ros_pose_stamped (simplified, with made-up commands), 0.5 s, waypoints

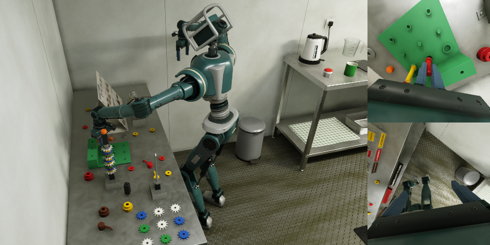R 345 -233 353, 0 0 -100, 0 -100 0, 110. L 424 541 84, 0 0 -100, 4 100 0, 12. Base. Camera -648 1525 1157, 41 -72 -56, -87 -49 0
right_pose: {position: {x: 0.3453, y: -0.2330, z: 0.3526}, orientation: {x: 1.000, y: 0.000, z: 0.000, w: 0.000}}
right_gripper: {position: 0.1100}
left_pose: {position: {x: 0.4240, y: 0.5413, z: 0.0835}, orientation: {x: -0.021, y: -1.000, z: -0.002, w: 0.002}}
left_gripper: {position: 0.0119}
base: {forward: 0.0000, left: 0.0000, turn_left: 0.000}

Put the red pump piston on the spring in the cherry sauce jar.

right_pose: {position: {x: 0.3452, y: -0.2332, z: 0.3526}, orientation: {x: 1.000, y: 0.000, z: 0.000, w: 0.000}}
left_pose: {position: {x: 0.4426, y: 0.4536, z: 0.1592}, orientation: {x: -0.022, y: -1.000, z: -0.002, w: 0.002}}
left_gripper: {position: 0.0000}
